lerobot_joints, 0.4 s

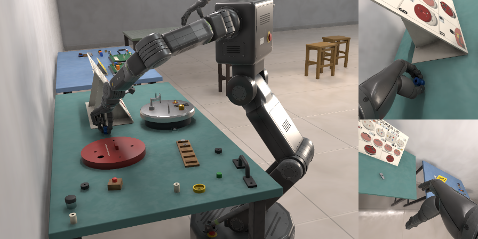R joints 73 83 -47 119 91 -78 16, 393 -345 358, 0 0 -100, 94 34 0, 96, tips 15 -12 123, 21 106 124, 4 106 125, -13 107 122, -28 104 102. L joints 70 72 -105 91 71 -19 16, 455 415 16, 0 0 -100, -96 27 0, 17, tips 15 -30 124, 24 -62 125, 6 -63 125, -9 -40 59, -21 -40 54. Torso joints 350. Base. Camera -567 1634 609, 45 -82 -34, -88 -46 -5
{"right_j1.pos": 73.4, "right_j2.pos": 82.9, "right_j3.pos": -46.9, "right_j4.pos": 118.7, "right_j5.pos": 90.6, "right_j6.pos": -78.2, "right_j7.pos": 16.2, "right_grip.pos": 100, "right_thumb_x.pos": 15.0, "right_thumb_y.pos": -12.1, "right_thumb_z.pos": 123.0, "right_index_x.pos": 21.1, "right_index_y.pos": 105.7, "right_index_z.pos": 124.2, "right_middle_x.pos": 4.0, "right_middle_y.pos": 106.4, "right_middle_z.pos": 125.3, "right_ring_x.pos": -12.5, "right_ring_y.pos": 106.8, "right_ring_z.pos": 121.6, "right_little_x.pos": -28.2, "right_little_y.pos": 104.4, "right_little_z.pos": 102.2, "left_j1.pos": 70.0, "left_j2.pos": 72.3, "left_j3.pos": -105.2, "left_j4.pos": 90.5, "left_j5.pos": 70.8, "left_j6.pos": -19.1, "left_j7.pos": 15.6, "left_grip.pos": 18, "left_thumb_x.pos": 15.0, "left_thumb_y.pos": -30.4, "left_thumb_z.pos": 124.3, "left_index_x.pos": 23.8, "left_index_y.pos": -62.2, "left_index_z.pos": 125.5, "left_middle_x.pos": 5.9, "left_middle_y.pos": -62.8, "left_middle_z.pos": 125.4, "left_ring_x.pos": -9.5, "left_ring_y.pos": -40.0, "left_ring_z.pos": 59.4, "left_little_x.pos": -21.0, "left_little_y.pos": -39.8, "left_little_z.pos": 54.2, "t1.pos": 350.3, "forward.pos": 0.0, "left.pos": 0.0, "turn_left.pos": 0.0}

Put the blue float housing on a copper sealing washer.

{"right_j1.pos": 73.4, "right_j2.pos": 82.9, "right_j3.pos": -46.9, "right_j4.pos": 118.7, "right_j5.pos": 90.7, "right_j6.pos": -78.1, "right_j7.pos": 16.2, "right_grip.pos": 100, "right_thumb_x.pos": 14.9, "right_thumb_y.pos": -12.0, "right_thumb_z.pos": 123.1, "right_index_x.pos": 21.1, "right_index_y.pos": 105.6, "right_index_z.pos": 124.2, "right_middle_x.pos": 3.9, "right_middle_y.pos": 106.3, "right_middle_z.pos": 125.3, "right_ring_x.pos": -12.6, "right_ring_y.pos": 106.7, "right_ring_z.pos": 121.6, "right_little_x.pos": -28.2, "right_little_y.pos": 104.3, "right_little_z.pos": 102.2, "left_j1.pos": 73.3, "left_j2.pos": 75.0, "left_j3.pos": -104.5, "left_j4.pos": 93.6, "left_j5.pos": 77.7, "left_j6.pos": -22.5, "left_j7.pos": 7.2, "left_grip.pos": 2, "left_thumb_x.pos": 16.1, "left_thumb_y.pos": -40.4, "left_thumb_z.pos": 121.3, "left_index_x.pos": 22.9, "left_index_y.pos": -57.3, "left_index_z.pos": 124.2, "left_middle_x.pos": 5.9, "left_middle_y.pos": -57.9, "left_middle_z.pos": 123.4, "left_ring_x.pos": -10.4, "left_ring_y.pos": -41.2, "left_ring_z.pos": 56.2, "left_little_x.pos": -21.0, "left_little_y.pos": -40.8, "left_little_z.pos": 52.2, "t1.pos": 350.3, "forward.pos": 0.1, "left.pos": -0.1, "turn_left.pos": 0.0}
